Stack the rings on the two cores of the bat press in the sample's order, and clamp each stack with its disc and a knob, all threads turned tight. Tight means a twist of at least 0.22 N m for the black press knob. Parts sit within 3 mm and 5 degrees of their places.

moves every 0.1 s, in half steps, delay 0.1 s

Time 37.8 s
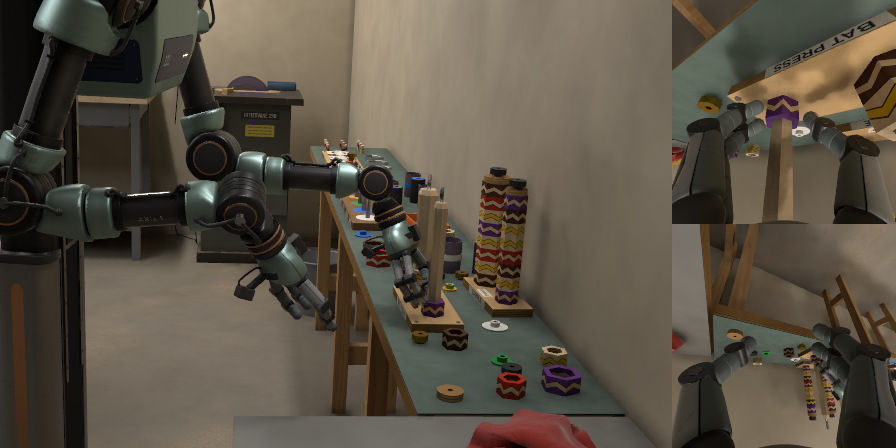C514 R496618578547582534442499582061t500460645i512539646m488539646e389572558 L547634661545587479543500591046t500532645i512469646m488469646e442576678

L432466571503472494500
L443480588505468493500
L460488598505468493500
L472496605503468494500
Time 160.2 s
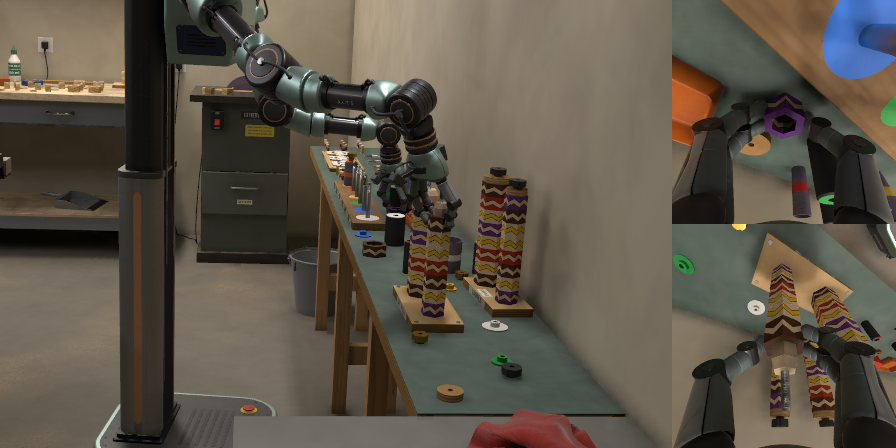C514 R553596657531592523441500581034t500474645i512525646m488526646e472535692 L551642871516598514433500574034t500526645i512475646m488475646e463573867

R497500503t500515496i500488497m500488497 L499474501500502500500
Rt500505499i500496499m500496499 L499446501500506500500
Rt500499500i500501500m500501500 L502418496501524499500
R497496503t500498500i500502500m500502500 L506406489504544496500
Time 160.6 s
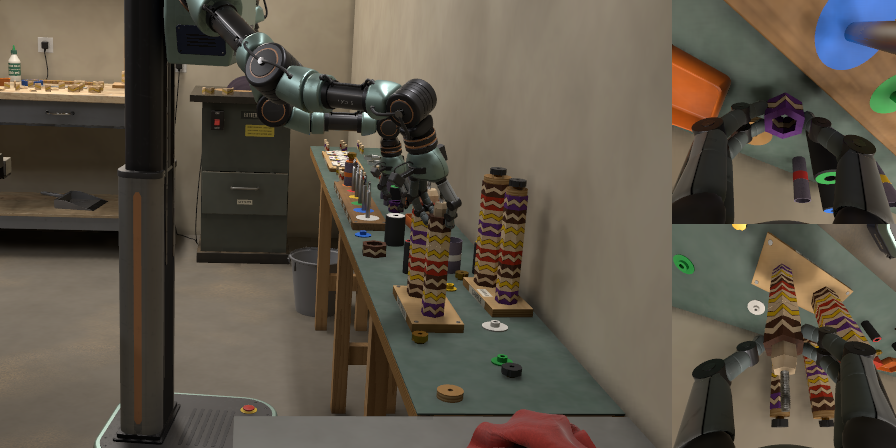C514 R553596657531592522441500581035t500473645i512526647m488526646e472535692 L551635871516598513435500576034t500526645i512475646m488475646e462573867

R490490498t500497500i500503500m500503500 L512402481506560495500
R483484494t500496500i500504500m500504500 L515404478506568495500
R475476488t500490500i500509500m500509500 L516410477505570493500
R469470485t500492500 L516412477505572490500
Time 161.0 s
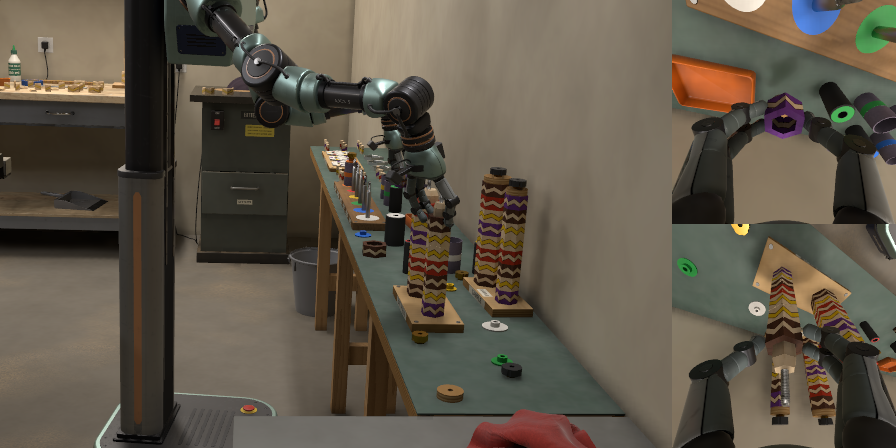C514 R551594656531592522441500581043t500469645i512529647m488529647e470536691 L554616867525597508473499596034t500526645i512475646m488475646e461574867

R464470487 L516416479505574490500
R459476497 L515416481503574489500
R453478508 L515414481500572489500
R448478518 L516410479500570489500
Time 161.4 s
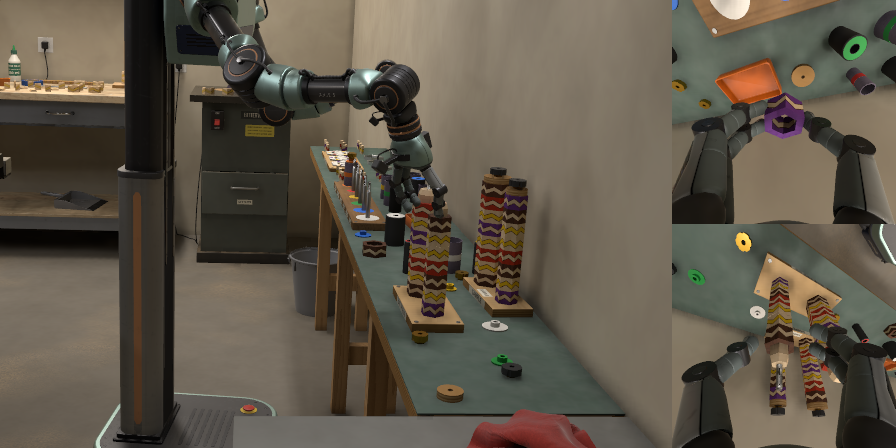C514 R544589653531593522441500581056t500463645i512536647m488536646e462537686 L558598861533594495525496597034t500526645i512475646m488475646e464573868

R451482521 L516412479499562490500
R455486520 L515418478500554492500
R463488516 L513432482500540494500
R471490513 L512450486499526496500
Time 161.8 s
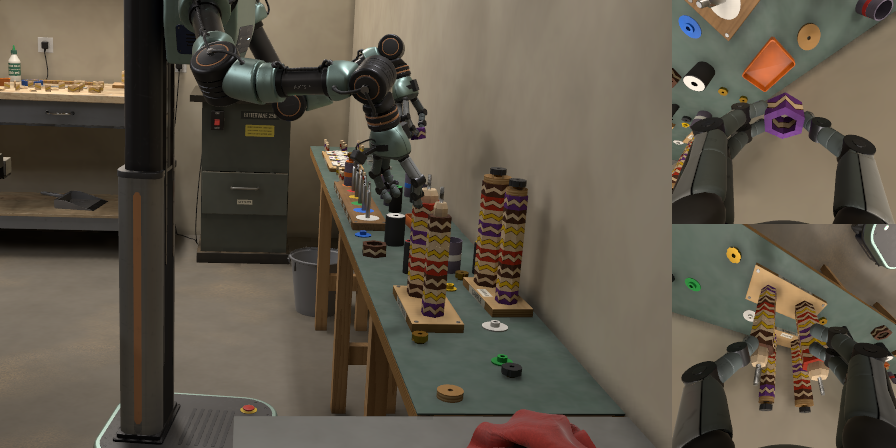C514 R535586657531593522441500581056t500463645i512536647m488536646e446536680 L561581856534592481563493577034t500526645i512475646m488475646e472569873

R484494509 L505472493499514499500
L500488500
hold
R497496503
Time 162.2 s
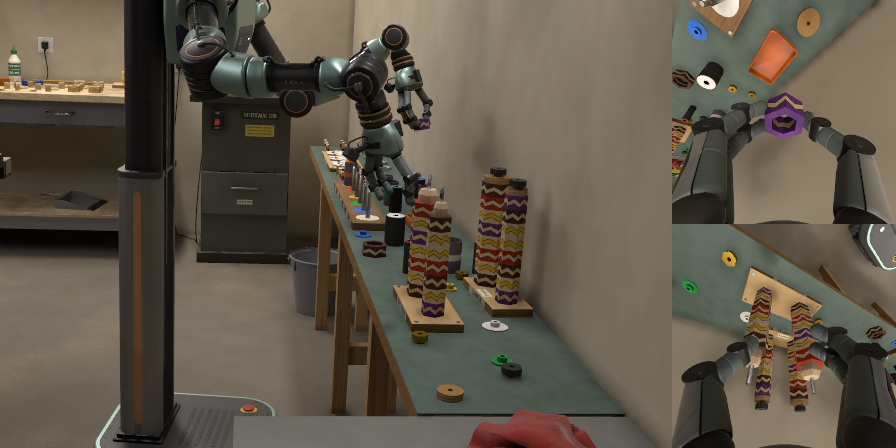C514 R532586658531592522441500581056t500463645i512536647m488536646e441533677 L563576855533592477570493571034t500526645i512475646m488475646e477566873

hold
hold
B500498500
B499494500
B499488500
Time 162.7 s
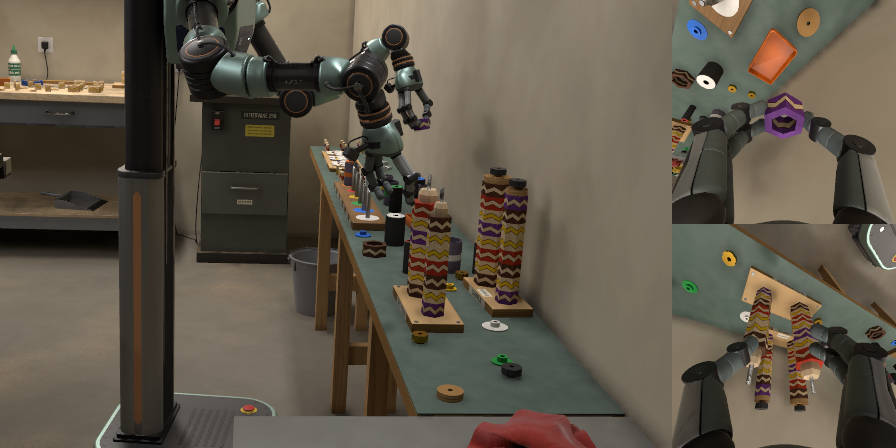C514 R532585658531592522441500581056t500463645i512536647m488536646e441533677 L563576854533592477569493572034t500526645i512475646m488475646e477566873

L497498497 B498481500
B497474500
B496467500
B495460501
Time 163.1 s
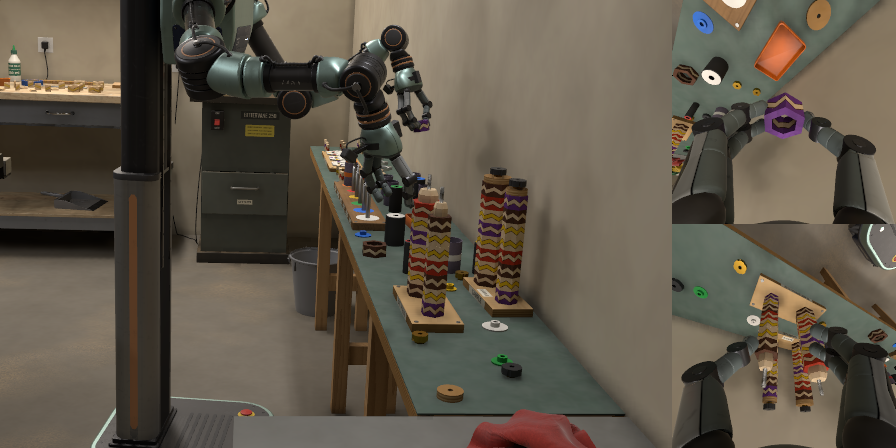C514 R531585650531593522441500581056t500463645i512536647m488536646e440533670 L561576846533592477569493572034t500526645i512475646m488475646e476566866

B495455501
B494450501
B494445500
B493441500
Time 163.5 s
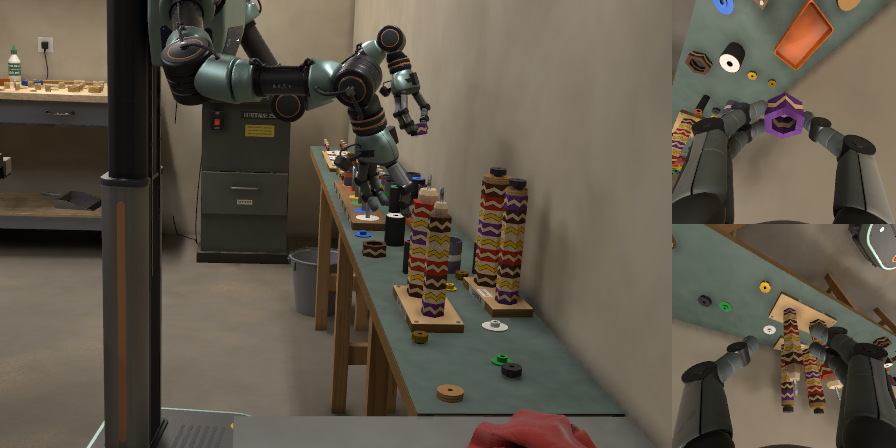C514 R528585634531593522441500581056t500463645i512536647m488536646e437533652 L558576830533592477569493572034t500526645i512475646m488475646e472566848

B493437500
B493433501
B492429501
B492428501
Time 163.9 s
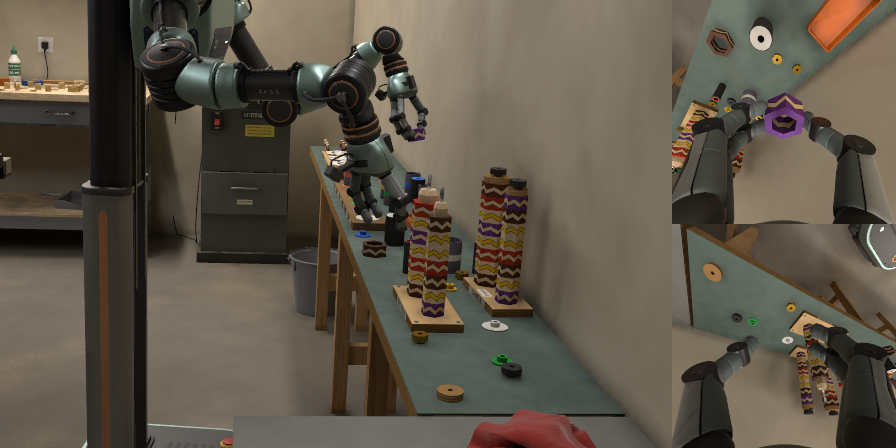C514 R524585605531592522441500581056t500463645i512536647m488536646e433533626 L553576801533592477569493572034t500526645i512475646m488475646e468566822

B491426500
B491423501
B491422501
B492424501
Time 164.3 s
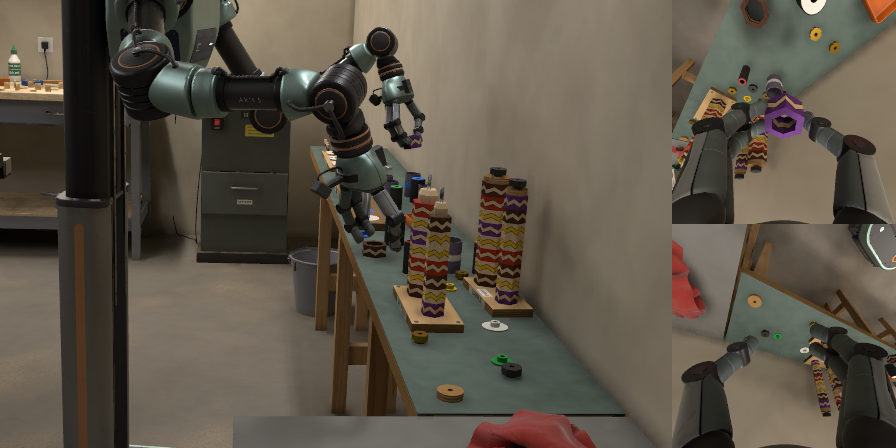C514 R519585574531592523441500581056t500463645i512536647m488536646e428533596 L548576770533592477569493572034t500526645i512475646m488475646e463566792

B492425500
B492427500
B492428501
B492431501
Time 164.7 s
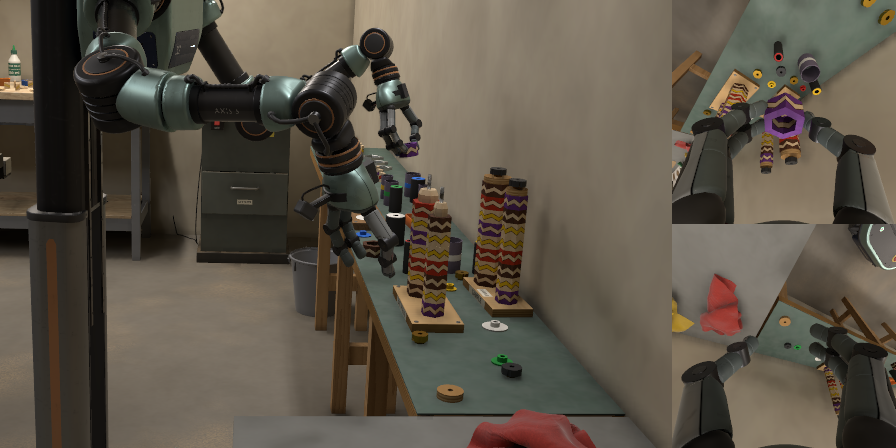C514 R514586543531592523441500581056t500463645i512536647m488536646e423533565 L543576739533592478569493572034t500526645i512475646m488475646e458566761

B492433501
B493437500
B493441501
B494447501
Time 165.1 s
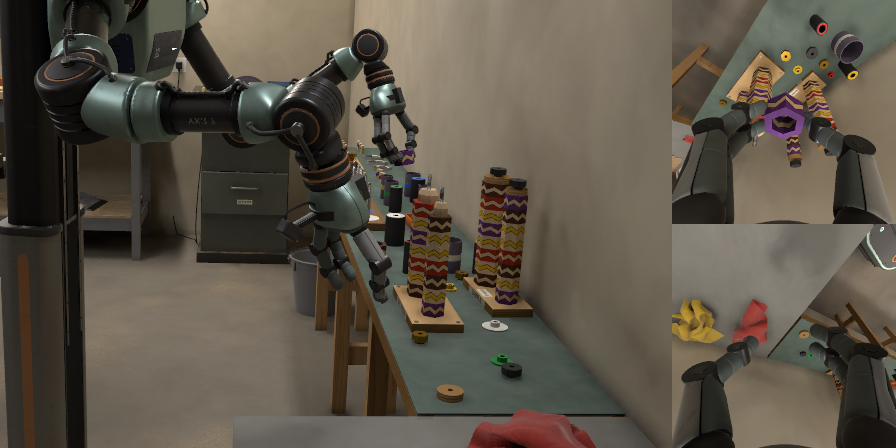C514 R510586516531592523441500580056t500463645i512536647m488536646e419533537 L539576712534592478569492572034t500526645i512475646m488475646e453566733

B494450501
B495458500
B496462500
B497469500
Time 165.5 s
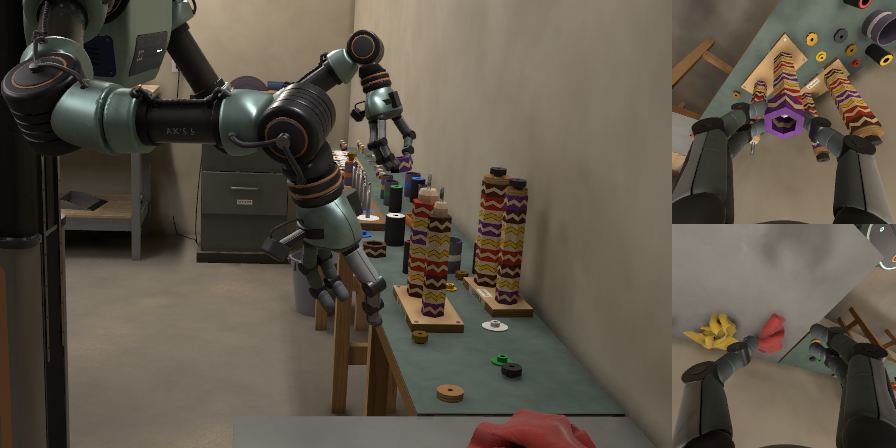C514 R507586497531592523440500580056t500463645i512536647m488536646e416533517 L536576693533592478568493572034t500526645i512475646m488475646e450566713

B497476500
B498482500
B499489500
B500495500
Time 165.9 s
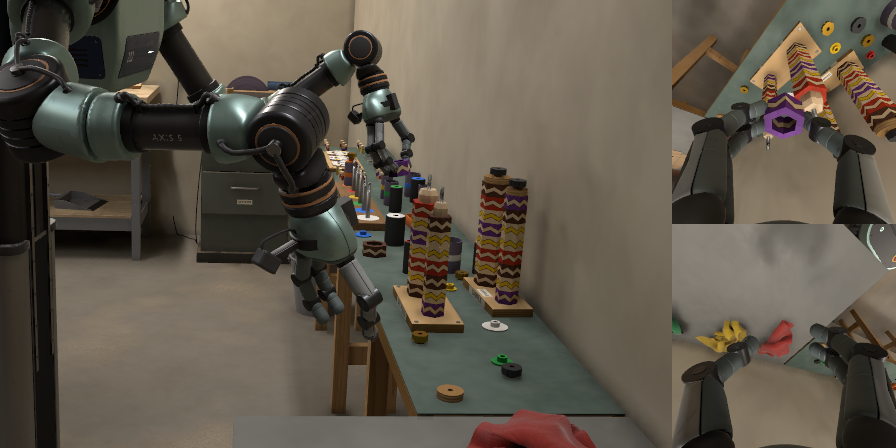C514 R506586487531592523440500580056t500463645i512536647m488536646e414533506 L534576683534592478568492573034t500526645i512475646m488475646e448566702

hold
hold
hold
hold
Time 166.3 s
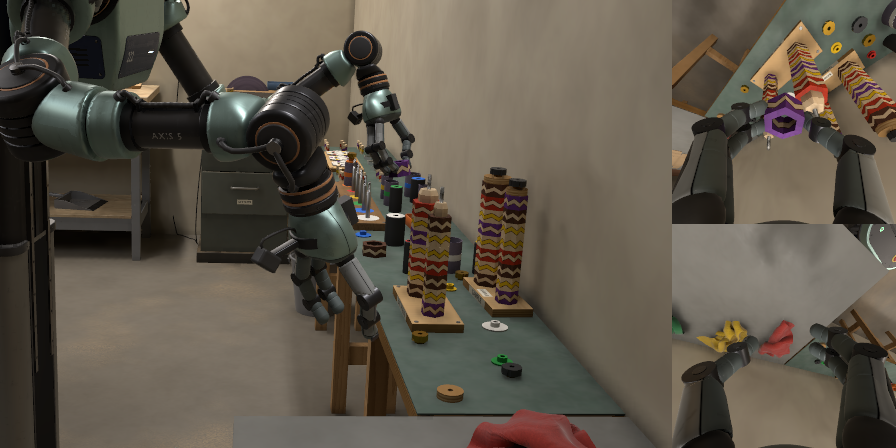C514 R506585487530593523440500580056t500463645i512536647m488536646e414533505 L534576684533592478568493573034t500526645i512475646m488475646e448566701

hold
L512494483499508501500
L527490470499518501500
L536486459500526503500
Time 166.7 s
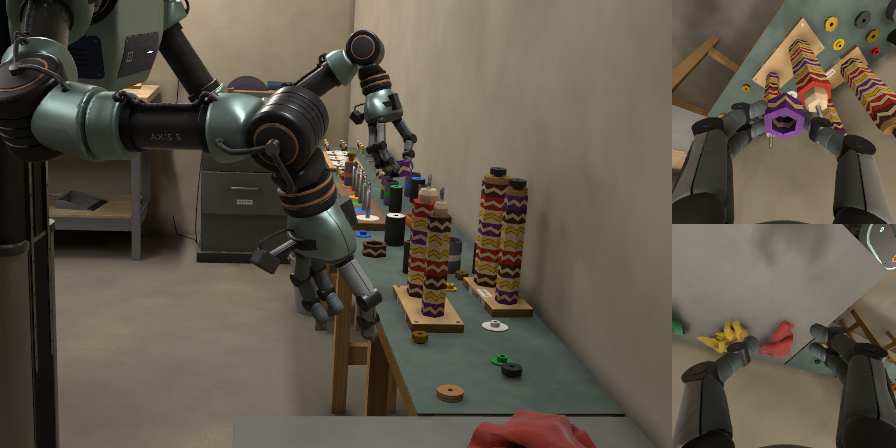C514 R506586487531592523440500580056t500463645i512536647m488536646e414533505 L535576682533592477570493571034t500526645i512475646m488475646e449565700

L538486456501532504500
L536484456503534506500
L530484461505534506500
L527486464507534505500
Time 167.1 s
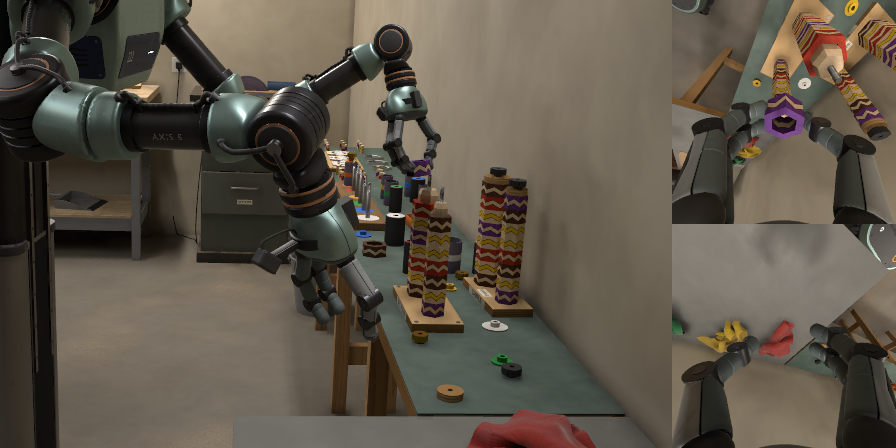C514 R506586487531592523440500580056t500463645i512536647m488536646e414533505 L544573671522593471585496552034t500526645i512475646m488475646e459558693

L525488466508534506500
L525492466510534507500
L525494466511532506500
L522498468511528506500
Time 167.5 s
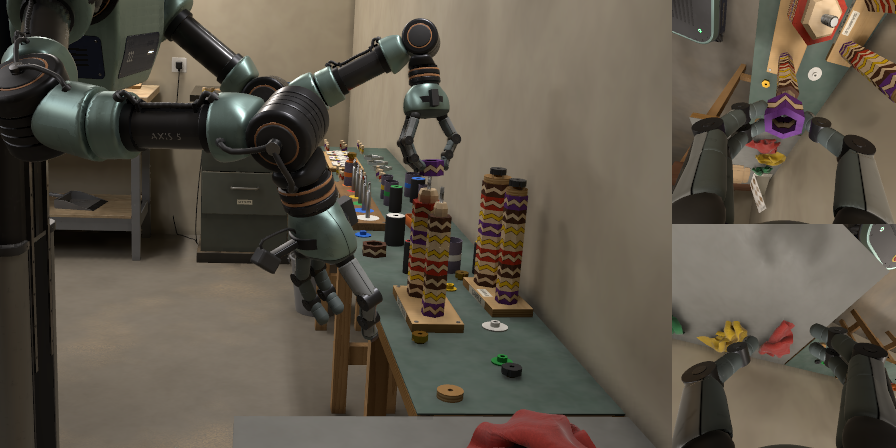C514 R506586487531592523440500580056t500463645i512536647m488536646e414533505 L549571664511596473596497529034t500526645i512475646m488475646e469548686

L518500472510524505500
L515502478507518505500
L510502485506512503500
L505500493503506500500
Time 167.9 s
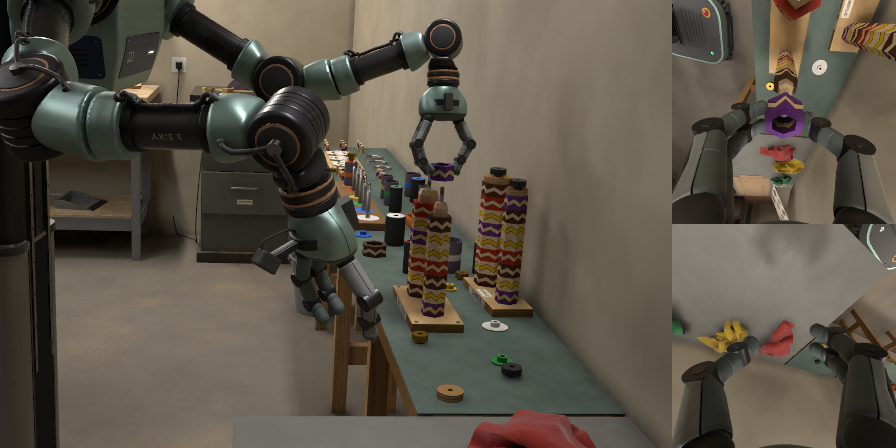C514 R506586487531592523440500580056t500463645i512536647m488536646e414533505 L553572658503598478599500513034t500526645i512475646m488475646e475538681

L500498500
hold
hold
hold
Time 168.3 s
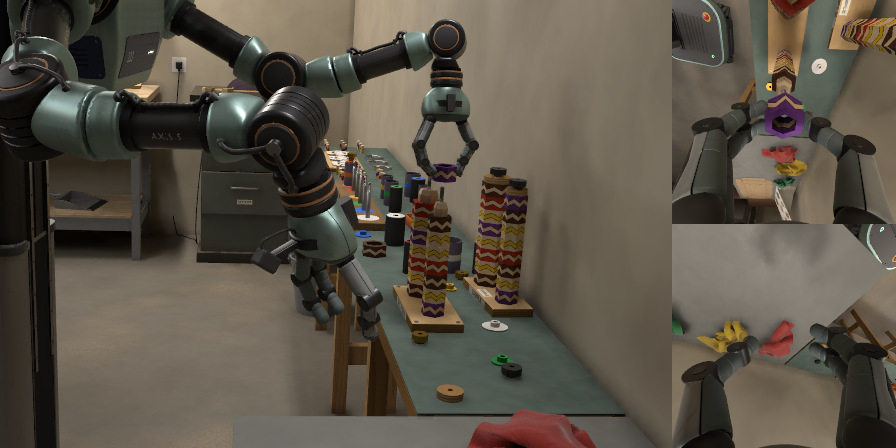C514 R506586487531592523440500580056t500463645i512536647m488536646e414533505 L554572657503598479599500512034t500526645i512475646m488475646e476536680

hold
L497498506
hold
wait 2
L496520501
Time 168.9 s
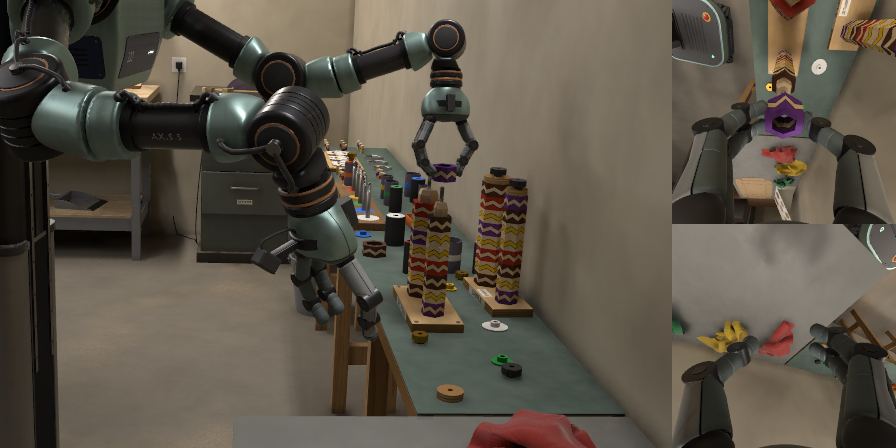C514 R506586487531592523440500580056t500463645i512536647m488536646e414533505 L554572657503598479599500512034t500526645i512475646m488475646e476536680

L496542501500500503500
L494554503
L497546503
L497540503
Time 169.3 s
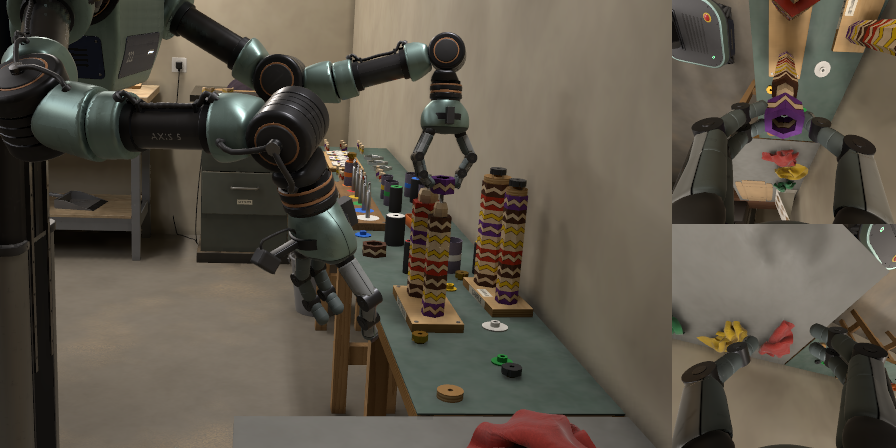C514 R506586487531592523440500580056t500463645i512536647m488536646e414533505 L553579657501598479599501512034t500526645i512475646m488475646e475537681

L497532503
L497528503
L496526501
L497514503
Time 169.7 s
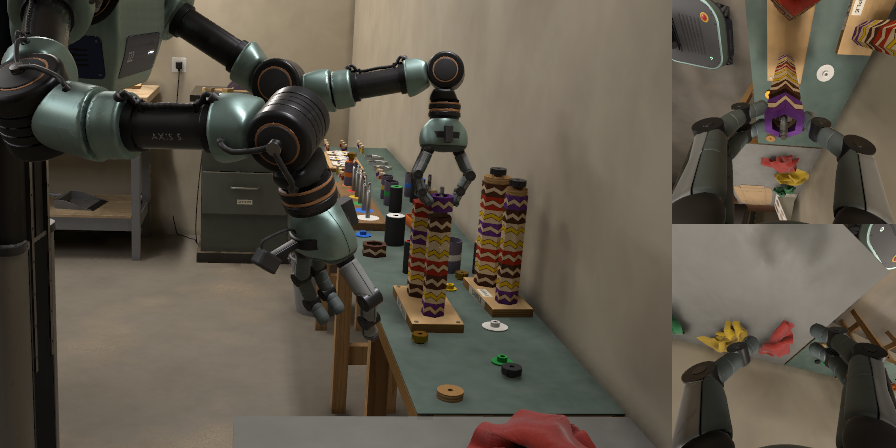C514 R506586487531592523440500580056t500463645i512536647m488536646e414533505 L553587657501598479599501512034t500526645i512475646m488475646e474539681

L497504503
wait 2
L497502503t500489497i500509498m500509498
L497504503t500499500i500501500m500501500
L497502503t500502500i500499500m500499500
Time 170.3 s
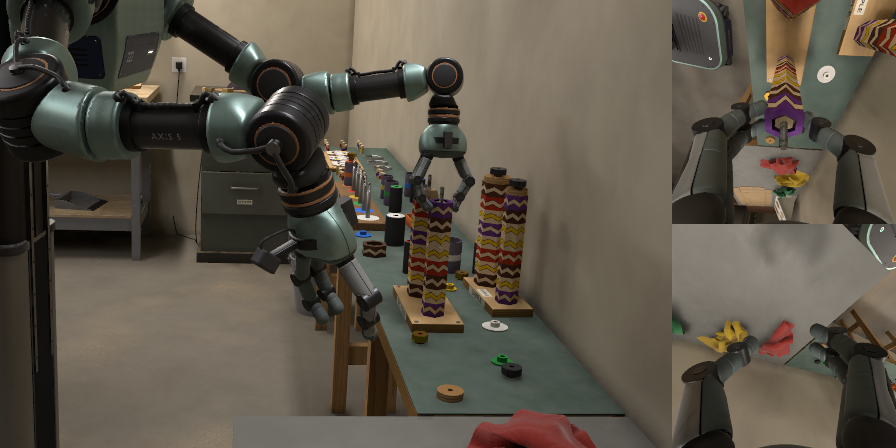C514 R506586487531592523440500580056t500463645i512536647m488536646e414533505 L553589657502598479599501512035t500526645i512475646m488474646e474540681

L497498506t500503500i500497500m500497500
L495486518t500503500i500496500m500496500
L491472538499498499500t500507500i500492500m500492500
L488460566496492498500t500515500i500485500m500485500
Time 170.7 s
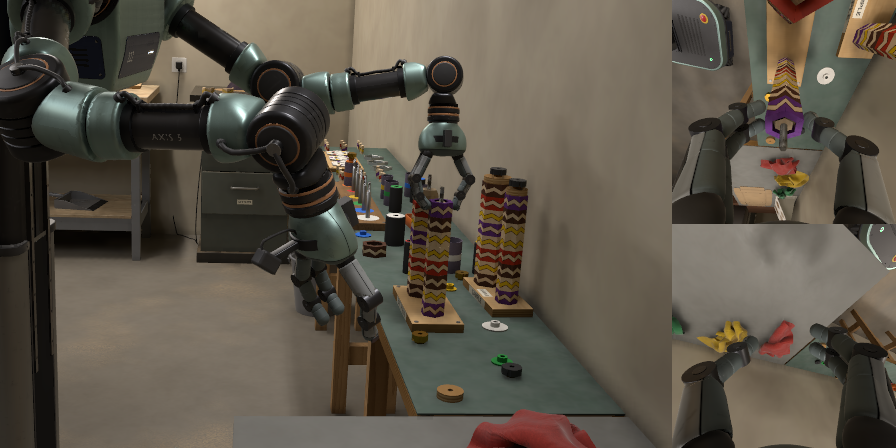C514 R506586487530592523440500580056t500463645i512536647m488536646e414533505 L553588660502598479599501512042t500530645i512471646m488471646e474540682

L484458589493486498500
L482472607489480497500i500490500
L482494610489476497500
L477512611487474495500
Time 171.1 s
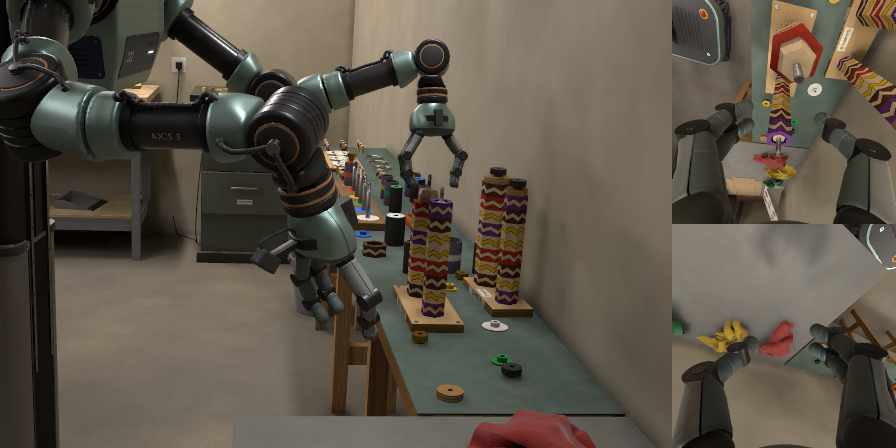C514 R506586487531592523440500580056t500463645i512536647m488536646e414533504 L551582678506596474597500523069t500544645i512458646m488458646e471546693

L473522607487472495500
L466534605487470495500
L461538602487470495500
L457544597489472494500
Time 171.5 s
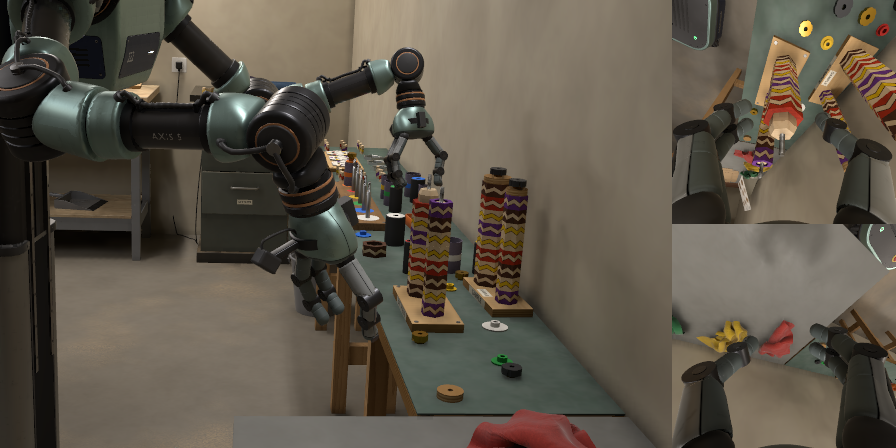C514 R506586487530592523440500580056t500463645i512536647m488536646e414533505 L546587699515594468591500542070t500544645i512457646m488457646e462553711

L451546597489472494500
L447548590489472494500
L443548586490472493500
L439550581490472493500
